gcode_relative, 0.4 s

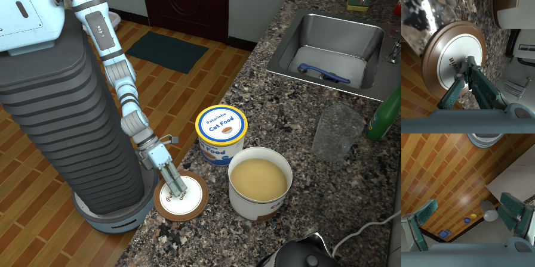R 552 -212 1126, 0 0 -100, 0 100 0, 120. L 551 322 937, 65 29 -70, 63 30 71, 0. Camera 976 303 1713, -60 15 -78, 30 95 -6

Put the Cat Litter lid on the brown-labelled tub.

T2 G91 G1 X-22.5 Y-2.3 Z-0.1 A0.0 B0.0 C0.0 S0.4
